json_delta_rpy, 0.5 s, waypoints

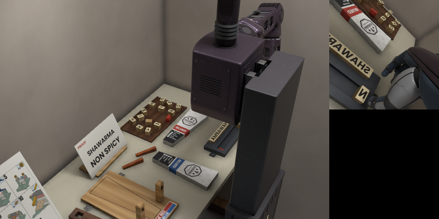R 125 -419 97, 0 0 -100, 100 0 0, 25, tips 13 13 105, 13 66 105, 5 36 62, -8 34 55, -18 32 50. Base. Camera -364 965 1151, 43 -68 -59, -85 -53 -1

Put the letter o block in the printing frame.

{"arm": {"position": {"x": 144.3, "y": 101.8, "z": -9.7}, "rotation": {"roll": 12.9, "pitch": -16.1, "yaw": 7.7}, "thumb": {"thumb_x": 0.1, "thumb_y": 0.1, "thumb_z": 0.0}, "index": {"index_x": 0.0, "index_y": 0.0, "index_z": -0.5}, "middle": {"middle_x": 0.0, "middle_y": 0.0, "middle_z": 0.1}, "ring": {"ring_x": 0.0, "ring_y": 0.1, "ring_z": -0.4}, "little": {"little_x": 0.2, "little_y": 0.0, "little_z": 0.0}}, "base": {"forward": 0.0, "left": 0.1, "turn_left": 0.0}}
